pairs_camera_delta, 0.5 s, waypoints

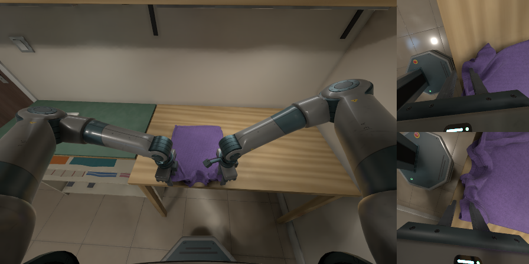R 110 219 700, -1 64 77, -17 -76 63, 41. L -127 222 696, 0 64 77, 14 -76 63, 41. Base. Head 0 48. Camera 693, 0 -67 -75

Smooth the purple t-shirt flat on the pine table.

R: position x=+0 y=+8 z=+9 rotation rx=+0.1 ry=-0.1 rz=+0.1 | L: position x=+1 y=+9 z=+10 rotation rx=+0.1 ry=+0.1 rz=-0.1 | base forward=+0 left=+0 turn_left=+0.0 | head pan=+0.1 tilt=+0.0
